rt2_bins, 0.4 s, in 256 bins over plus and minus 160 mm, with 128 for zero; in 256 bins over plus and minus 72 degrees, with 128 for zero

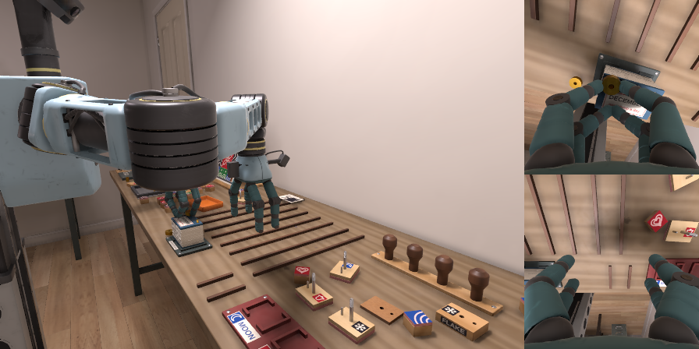R 392 -272 127, -1 1 -100, 0 -100 -1, 94, tips 19 -55 131, 19 55 131, -19 55 131, -19 -55 131. L 311 -28 83, 0 0 -100, 27 -96 0, 16, tips 19 16 130, 19 -17 130, -19 -4 127, -19 5 127. Base. Camera 90 -822 357, 50 84 -22, 85 -52 -4

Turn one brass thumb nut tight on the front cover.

0 128 128 128 128 128 128 39 128 128 128 128 128 128 128 128 128 128 128 128 128 133 128 128 128 98 252 128 128 128 128 128 128 128 128 128 128 128 128 128 128 128
